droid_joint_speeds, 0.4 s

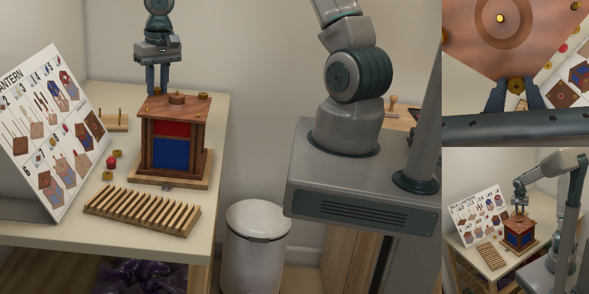R joints 47 37 49 108 -36 51 -117, 532 -84 189, 0 0 -100, 68 73 0, 27. Torso joints 551. Base. Camera 170 1045 619, 14 -89 -44, -98 -20 8

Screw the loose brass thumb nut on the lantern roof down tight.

[-0.40, -0.20, -0.56, 0.00, 0.44, -0.15, 1.88, 1.00, 0.000, 0.000, 0.000, 0.000]
